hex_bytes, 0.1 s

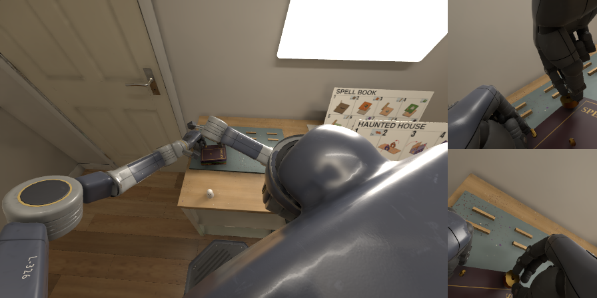R -8 548 461, 0 100 0, 32 0 95, 7, tips 15 37 123, 24 61 125, 6 57 124, -10 42 60, -21 40 55. L -97 573 480, 36 87 33, -23 43 -87, 0, tips 21 -44 80, 18 -47 124, 6 -43 74, -10 -40 66, -22 -39 60. Base. Head -41 52. Camera 626, 0 79 62, 100 0 0

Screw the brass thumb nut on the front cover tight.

800800800800800800E808008008007F680E8048008008008017F7811800800800800800800800800800FF7800800800800800800800800800800800800800800800800800800800800
